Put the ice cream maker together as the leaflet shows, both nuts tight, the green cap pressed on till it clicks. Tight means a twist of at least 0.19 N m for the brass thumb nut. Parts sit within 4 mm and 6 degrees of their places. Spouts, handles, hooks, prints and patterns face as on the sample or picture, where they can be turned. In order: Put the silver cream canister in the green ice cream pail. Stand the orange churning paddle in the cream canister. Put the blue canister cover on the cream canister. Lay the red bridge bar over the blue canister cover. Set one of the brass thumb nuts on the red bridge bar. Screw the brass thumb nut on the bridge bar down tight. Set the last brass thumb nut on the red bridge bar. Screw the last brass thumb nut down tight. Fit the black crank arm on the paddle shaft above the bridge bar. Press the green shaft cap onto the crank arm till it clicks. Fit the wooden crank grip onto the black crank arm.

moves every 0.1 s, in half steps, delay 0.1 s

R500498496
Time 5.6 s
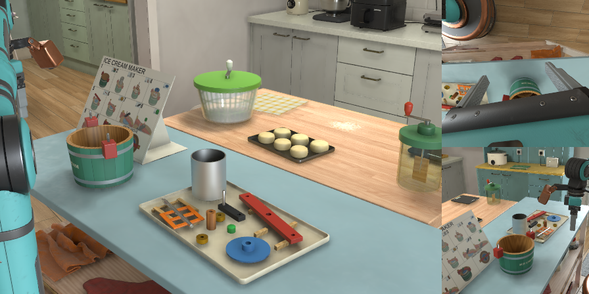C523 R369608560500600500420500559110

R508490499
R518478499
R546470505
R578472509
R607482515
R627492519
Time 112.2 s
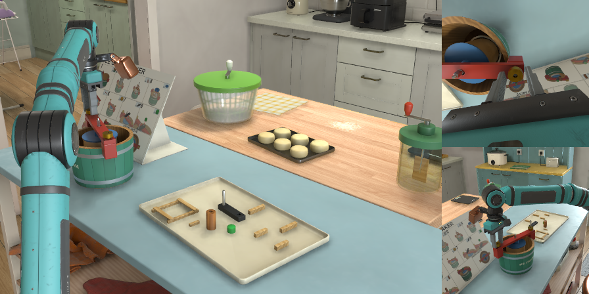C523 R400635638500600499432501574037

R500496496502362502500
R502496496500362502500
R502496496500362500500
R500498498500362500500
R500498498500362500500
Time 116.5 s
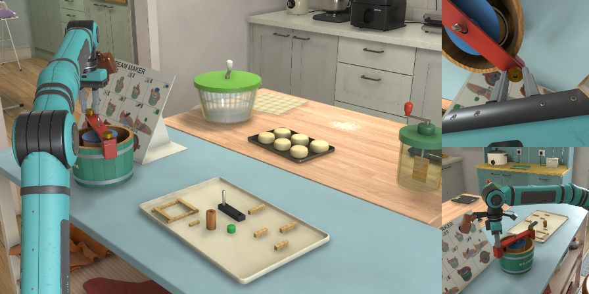C523 R399635638500600499404500526027

R500498498500634498500
R500498498500634498500
R500498496500634498500
R500498496500634498500
R500498496500634500500
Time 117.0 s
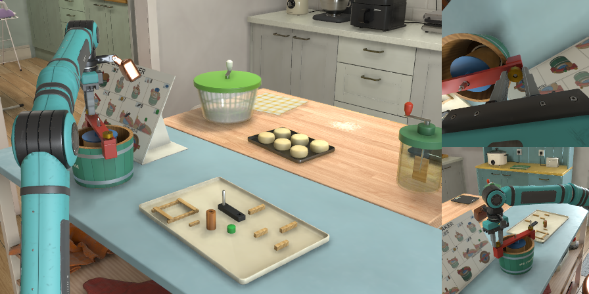C523 R399635638500600500472500596027

R500498496500634500500
R500498498500634500500
R500498498500626500500
R500498498500616500490
R500498496500596500500
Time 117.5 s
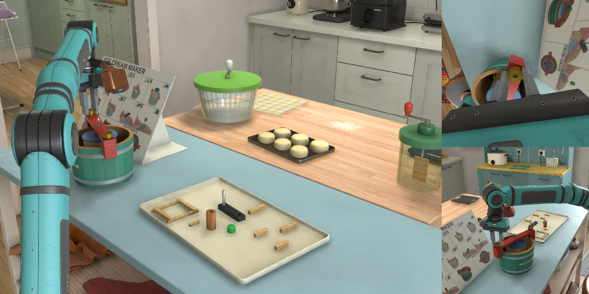C523 R399635638500600500565500576027

R500498496500578500500
R500498496500554500500
R500498496500538500500
R500498496500520500500
hold
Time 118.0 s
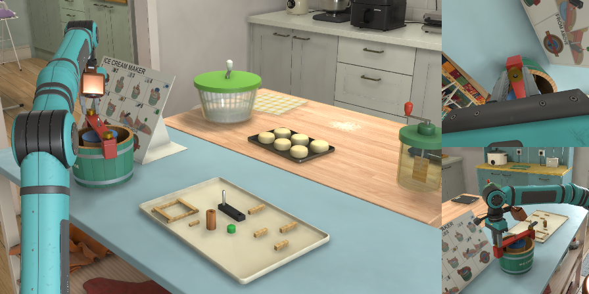C523 R399635638500600500593500536027

hold
hold
R500498496500500500510
hold
hold
hold
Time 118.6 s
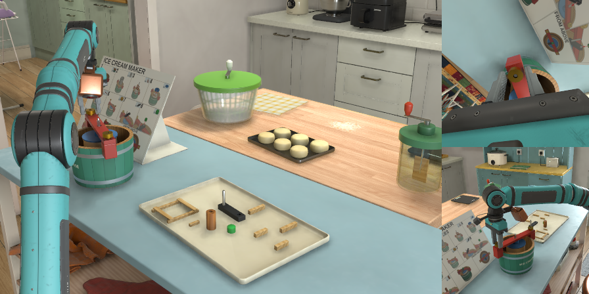C523 R399635638500600500594500534037

R502496498500486500500
R502496498500450500500
R500496498500410500500
R500496496500382500500
R500496496500370500500
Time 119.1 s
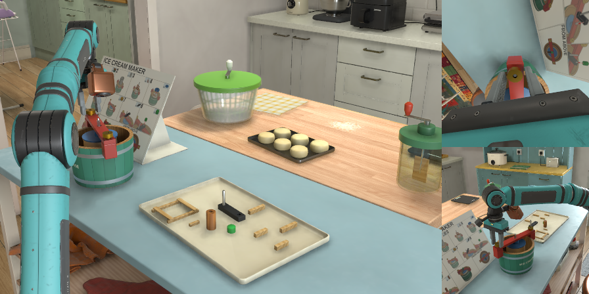C523 R400635638500600500577500563037

R500496496500368500500
R500496498500366500500
R500496498500366500500
R500496498502366500500
R500498496502366500500
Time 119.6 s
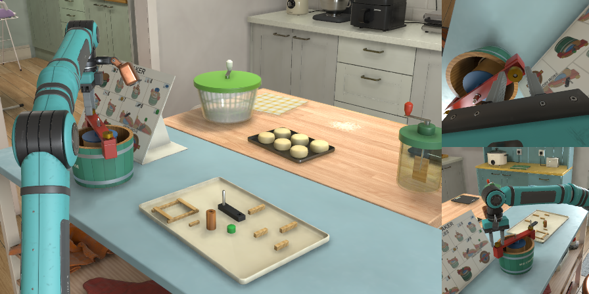C523 R400635638500600499488501599037

R500496496502366500500
R500496496500368500500
R500496498500374500500
R500498498500400500487
R500498496502442500500
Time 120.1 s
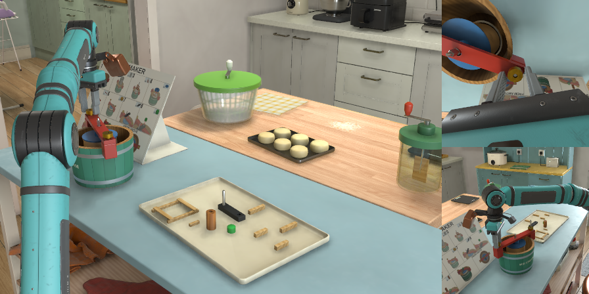C523 R399635638500600499411501545037

R500496496
hold
R500496496500514502500
R500496496500538502500
R500496496500572502500
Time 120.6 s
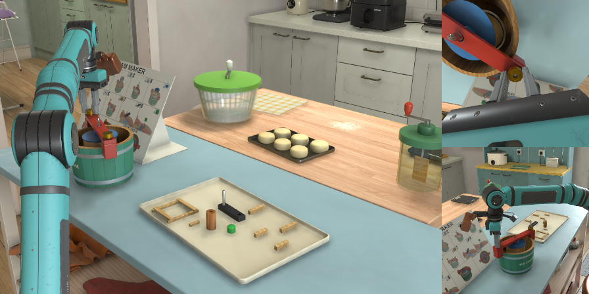C523 R399635638500600500405500533028

R500496496500602500500
R500498496500622500500
R500498496500630500500
R500498496500634500500
R500498496500634500500
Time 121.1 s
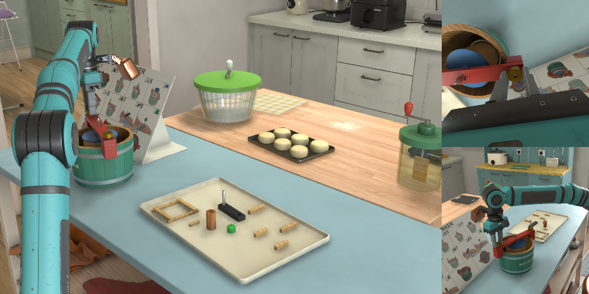C523 R400635638500600500458500591028

R500498496500634500500
R500498496500626500500
R502496496498614500490
R500496496498594500500
R500496496498576500500
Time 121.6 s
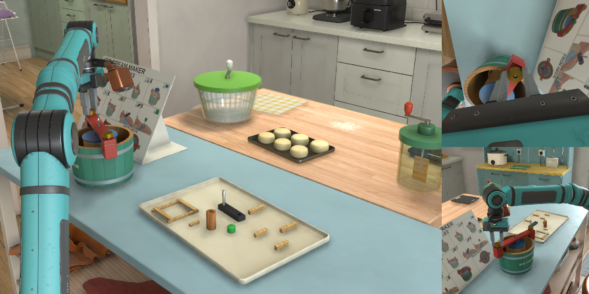C523 R399635638500600500548500588027

R500496496500556500500
R500496498500540500500
R500496496500522500500
hold
hold
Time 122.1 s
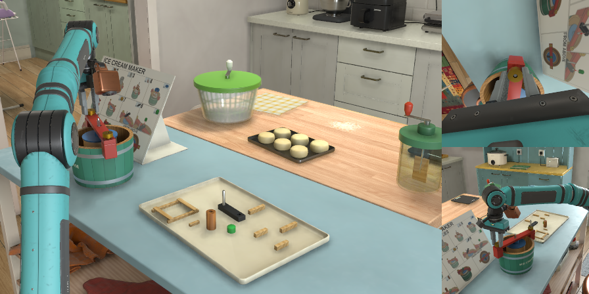C523 R399635638500600500575500566027

hold
R500498498500520500500
R500498498500538500500
R500498498500544500500
R500498496500536500500
R502496496500524500500
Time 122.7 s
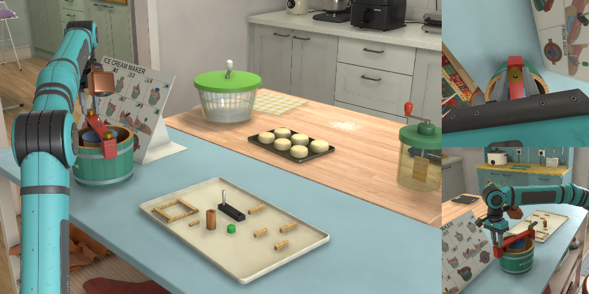C523 R399635638500600500584500554027

hold
hold
hold
R500496498502504500511
hold
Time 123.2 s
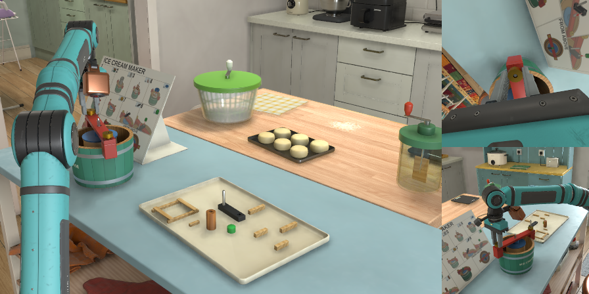C523 R399635638500600500588500547027

hold
R500498496
hold
hold
hold
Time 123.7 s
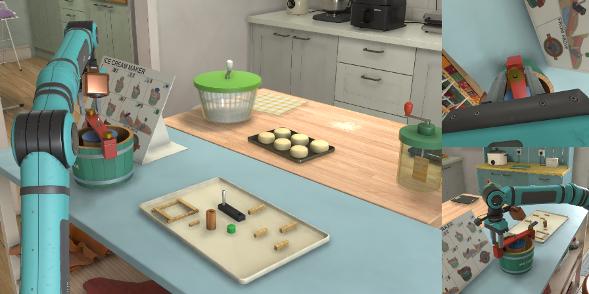C523 R400635638500600500589500545038

R500488498
R500476496
R505460492
R515450483
R541452465
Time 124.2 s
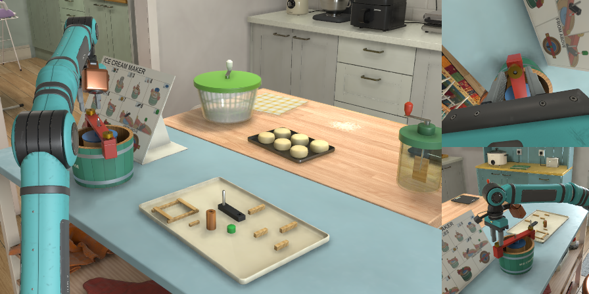C523 R400631638500600500589500545038

R564462442500498500497
R586478422
R596488412500496500500
R603498409500496500500
R603504409500496500500
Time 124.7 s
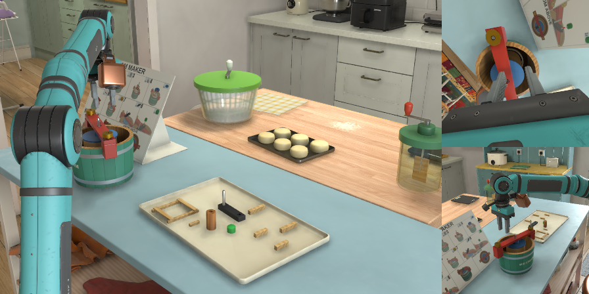C523 R415626624500600500588500547038

R603508409498496500500
R601510409498496498500
R603514409500496498500
R601516409500496498500
R603518409500496500500
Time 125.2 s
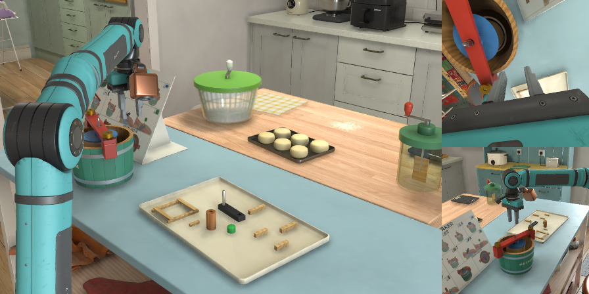C523 R438629605500600500587500550035

R600520411
R600524411500496498500
R600526411500496498500
R600528411500496498500
R600528411500496498500
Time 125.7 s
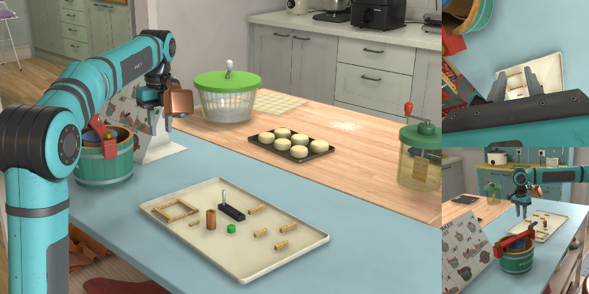C523 R460634586500600501585500553035

R598532413498496498500
R598534413498496498500
R598538413498496500500
R596540414500496500500
R594544414500496498500
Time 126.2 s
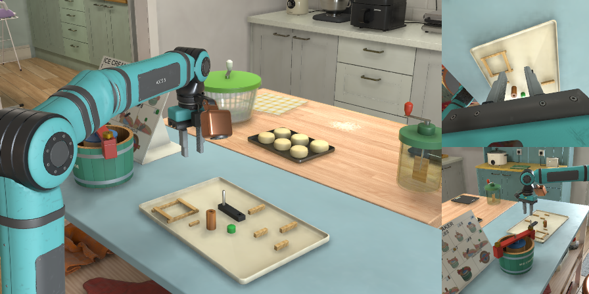C523 R481642568499600500583500555035

R594550416500496498500
R592556418500496498500
R587564424
R575570433498498498500
R560572446498498498500
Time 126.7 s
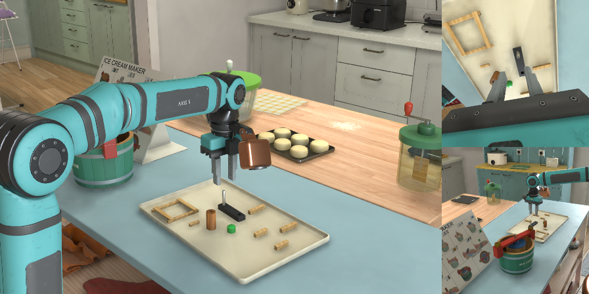C523 R501654550499600501582500558035

R539566465
R521556479
R509540491
R502526496
R500512498
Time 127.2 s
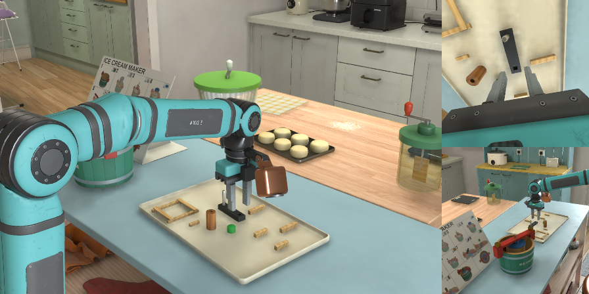C523 R508667544500600500581500558035

hold
hold
R498498500
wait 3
R498498500
hold
hold
R498512500
R496524500
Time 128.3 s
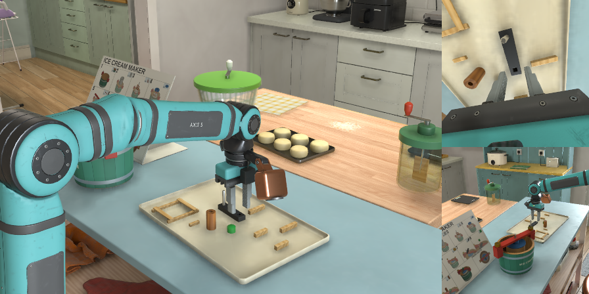C523 R508669544500600500581500558035

R496534500
R496532500
R498520500
hold
hold
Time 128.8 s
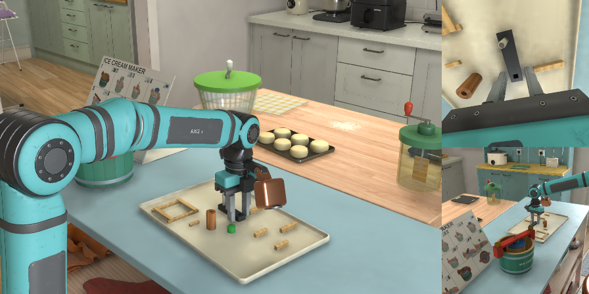C523 R508675545500600500581500558035

R498498498500500500465
hold
hold
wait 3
R498490498
R498478498
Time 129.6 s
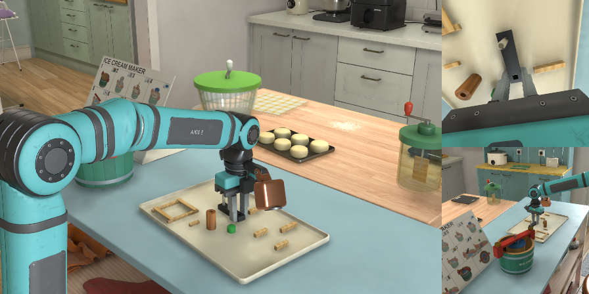C523 R508675545500600500581500558022

R498454500502498500500
R494432504
R479410515502492500500
R460400525502488500500
R439400542504478500500
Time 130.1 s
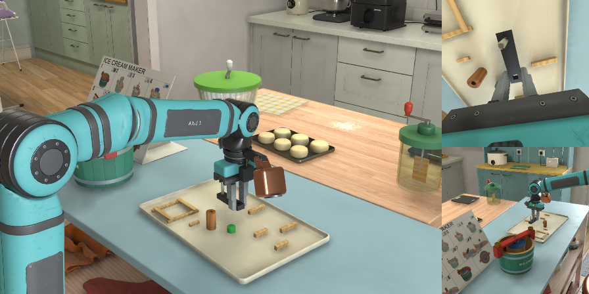C523 R507665545500600501580499559022

R424406551504472500500
R412418560506468500500
R406426562506466500500
R401434565506466502500
R399438565506466502500
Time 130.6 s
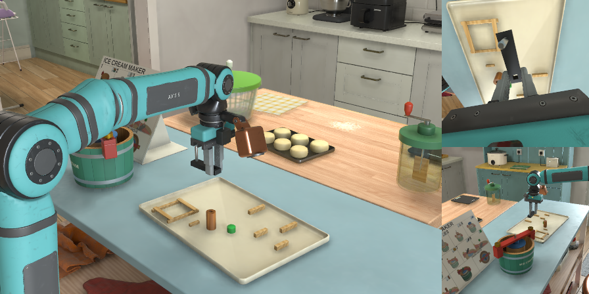C523 R491646556500600503567497574022

R397444567506466502500
R397446569506468502500
R395450571506466502500
R395454571506466502500
R393458571506466504500
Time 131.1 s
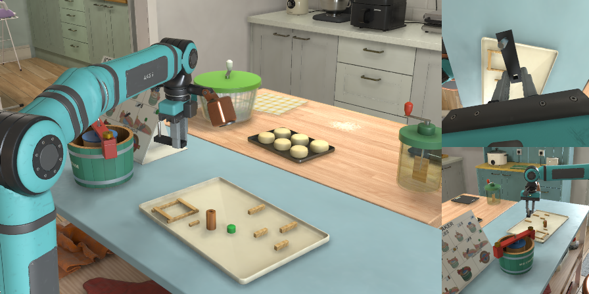C523 R469634571498600506546495589022

R393460571506468504500
R391464573506468504500
R391468573506466504500
R389472573506466504500
R389474573506466504500
